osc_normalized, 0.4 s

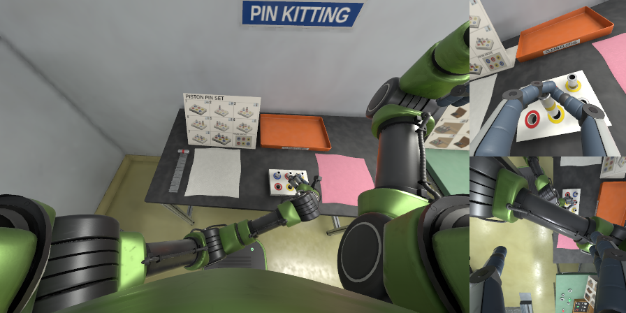R 235 -344 1501, 0 0 -100, 100 0 0, 126, tips 0 -75 146, 12 74 147, -12 74 147. L 412 -295 987, 84 0 -55, -23 -91 -35, 2, tips 0 11 144, 12 3 142, -12 -19 147. Base. Head 0 57. Camera 103 -3 1655, 54 0 -84, 0 -100 0

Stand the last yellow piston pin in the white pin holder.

[0.000, 0.000, 0.000, 0.000, 0.000, 0.000, -1.00, 0.000, 0.000, 0.000, 0.000, 0.000, 0.000, 0.000, 0.000, 0.000, -0.005, 0.000, -0.019, 0.001, 0.001, -0.014, 1.00, 0.000, 0.000, 0.000, 0.000, 0.000, 0.000, 0.000, 0.000, 0.000, 0.000, 0.000, 0.000, 0.000, 0.000]
